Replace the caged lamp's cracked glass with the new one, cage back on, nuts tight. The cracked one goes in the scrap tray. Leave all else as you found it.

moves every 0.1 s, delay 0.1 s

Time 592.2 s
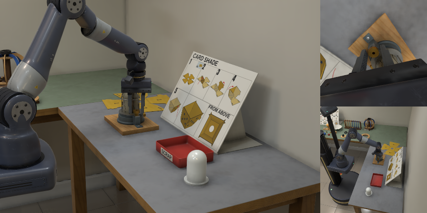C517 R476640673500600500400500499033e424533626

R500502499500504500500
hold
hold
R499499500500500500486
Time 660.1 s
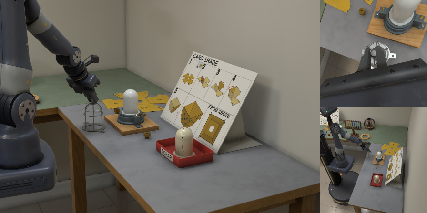C517 R435629679528583549587500451015e391518600

R501480499
R501468500
R502460500
R506455501501501500500
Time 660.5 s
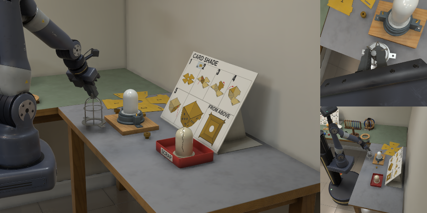C517 R435618679527583549587500451015e386517591

R509452502501502500500
R514454503500503499500
R521457505500504499500
R530464507501506500500
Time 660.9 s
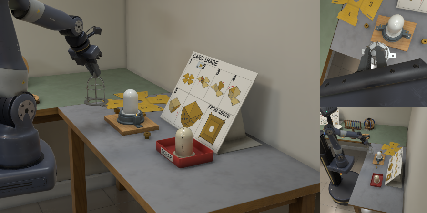C517 R440598680529583547585500448015e382518585

R537472509501507500500
R543483510500507500500
R546492511500507500500
R543501510500507499500
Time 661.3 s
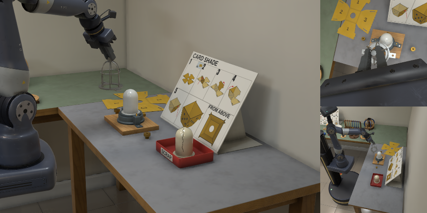C517 R457588684533583544579501439015e389518595

R535507507500506499500
R522511504
R509513501
R501509500
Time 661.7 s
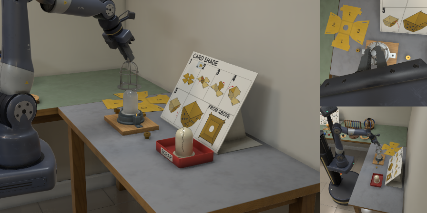C517 R470592687537583542575500434015e396519602

hold
hold
hold
hold
R500508498
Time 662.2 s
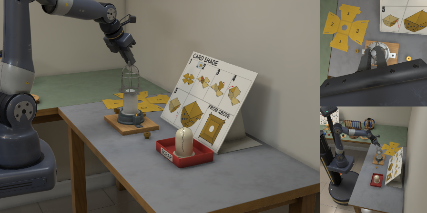C517 R470593688537583542575500434015e396519603

R500519497
R499527498
R499530498
R500527498
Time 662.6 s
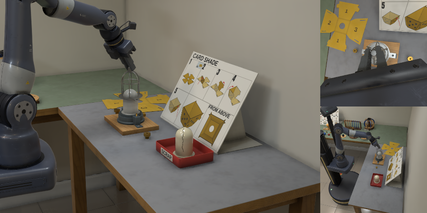C517 R470603687537583542575500434015e398519605

R500519499
R499510499
hold
hold
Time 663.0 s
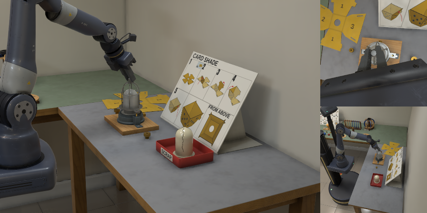C517 R470610687537583542575500434015e400520607

hold
R500502499501501500500
R500505500
R500507500
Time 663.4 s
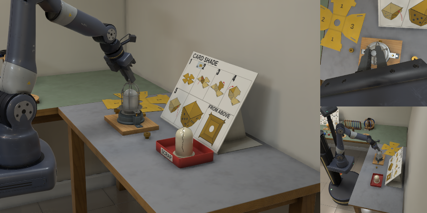C517 R470612687537583542575501433015e401520608

R499507499
R499507499
R500506499
hold
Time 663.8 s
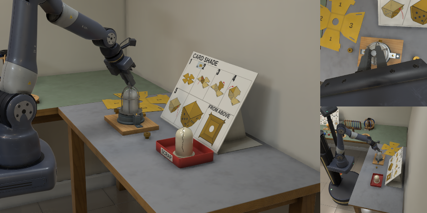C517 R470615687537583542575500434015e402521609

hold
R500501499500500500510
R500501499500500500509
hold
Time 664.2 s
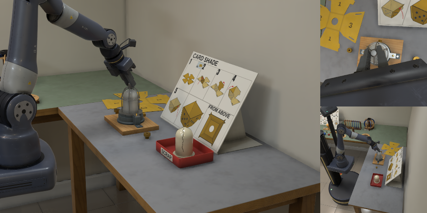C517 R470615687537583542575500434024e402521609

hold
R499498498500500500510
R496491495
R493485493500500500510
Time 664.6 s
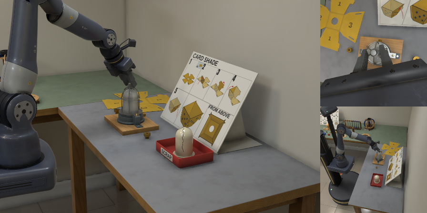C517 R470614687537583542575500434034e401520608

R491485497498497501500
R490487504495493503500
R488493516492488505500
R487499526488484506500
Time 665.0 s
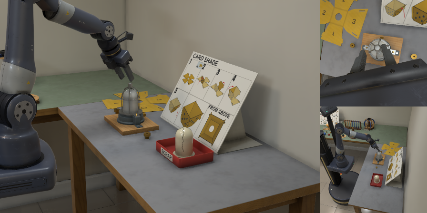C517 R465609689530587539581498442040e399520608

R486502534485480507500
R485502536484478507500
R485506537484478507500
R486512536484479506500
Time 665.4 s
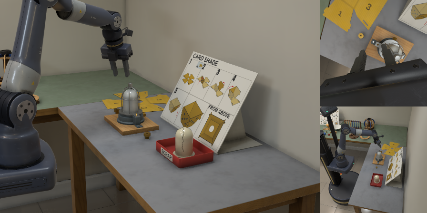C517 R458610705511597523596496471040e408526624

R487524533484481505500
R489535527487484504500
R492543520491488503500
R495546513494492502500
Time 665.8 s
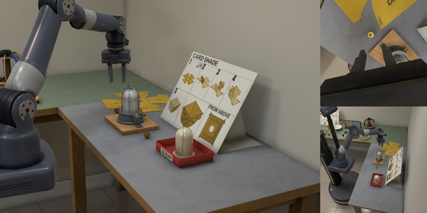C517 R453625717501600504600499496040e415540644

R496546507496495501500
R498543503
R499532500500499500500
R499521500
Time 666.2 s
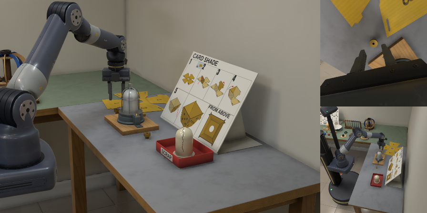C517 R453643720500600500600500501040e417548652

R499511499
hold
hold
hold
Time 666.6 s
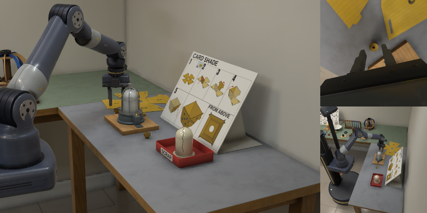C517 R452646720500600500600500501040e418549653

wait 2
R500506499500500500493
R500514499
R500517500
R500514499
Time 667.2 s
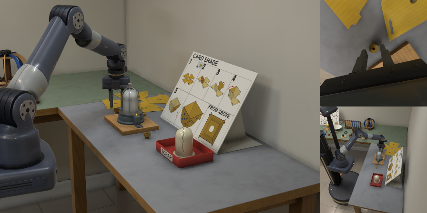C517 R452650720500600500600500501033e419551654

R500508499
hold
hold
R499499499500500500487
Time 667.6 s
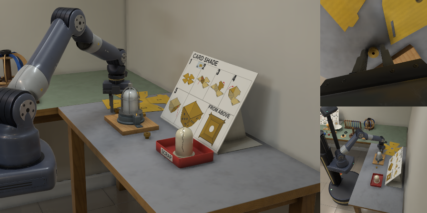C517 R453654720500600500600500501033e419552655

hold
hold
hold
hold
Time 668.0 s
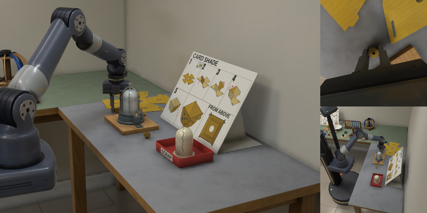C517 R452654720500600500600500501024e419552655

R500499499500500500494
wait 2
R500490499
R501479497
R504468491
R507464483500499500500
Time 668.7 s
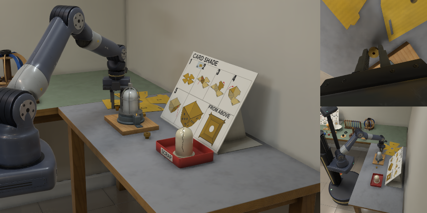C517 R453646718500600500600500501024e418548652

R513467472
R517475464500499500500
R516483465
R513491471500499500500
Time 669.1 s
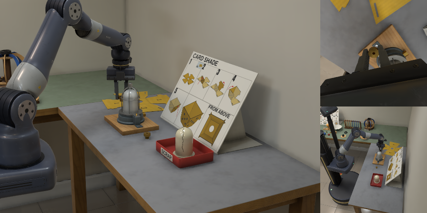C517 R460634705500600500600500503024e418539641

R509500481
R504507490
R501506496
R500502498
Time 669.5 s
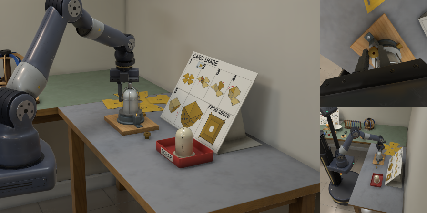C517 R463636700500600500600500503024e419538639

hold
hold
R499501499
R499503499
R500504499
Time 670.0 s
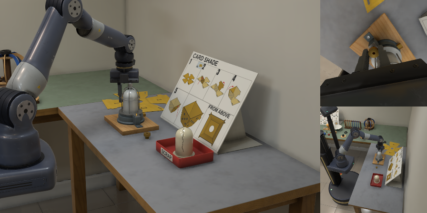C517 R463637700500600500600500503024e420538639

R500504499
hold
hold
R500500499500500500510
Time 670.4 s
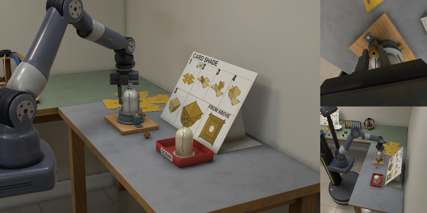C517 R463638700500600500600500503024e420539639

R500500499500500500503
R500500499500498500500
R499499499500488500500
R499499499500477500500
